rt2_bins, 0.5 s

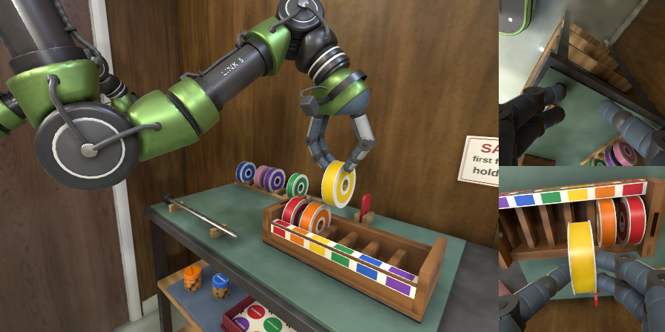R 428 -547 1059, 20 -7 -98, 31 95 -1, 19, tips 0 -17 145, 12 19 146, -12 19 147. L 486 31 1043, 14 -23 -96, 97 21 9, 30, tips 0 24 146, 12 -23 147, -12 -23 147. Base. Camera -22 -604 1155, 86 45 -24, 46 -89 1

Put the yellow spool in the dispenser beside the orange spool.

0 127 127 79 133 126 130 246 128 128 128 128 128 128 128 127 127 128 128 128 128 128 128 194 128 128 128 128 128 128 128 128 128 128 128 128
